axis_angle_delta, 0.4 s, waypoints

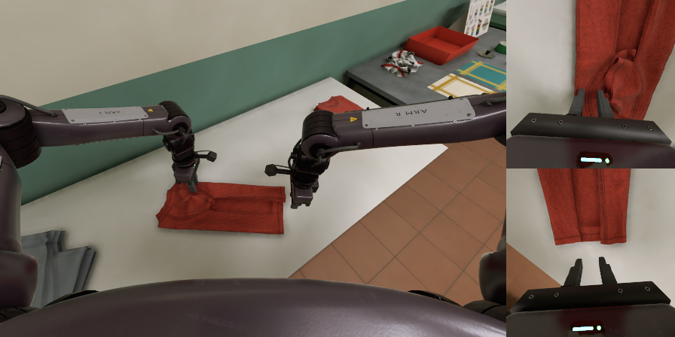R 399 -129 86, 0 1 -100, 100 -6 0, 31. L 482 215 31, -15 1 -99, -99 6 15, 22. Base. Head 0 54. Camera 129 0 637, 58 0 -82, 0 -100 0

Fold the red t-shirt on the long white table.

right position: 0.0 0.0 0.0; rotation: -0.46 0.89 -0.04 0.3
left position: 1.8 0.2 0.0; rotation: -0.06 -1.00 0.01 5.9; gripper: 2.5
base: 0.0 0.0 0.0
head: 0.0 -0.1
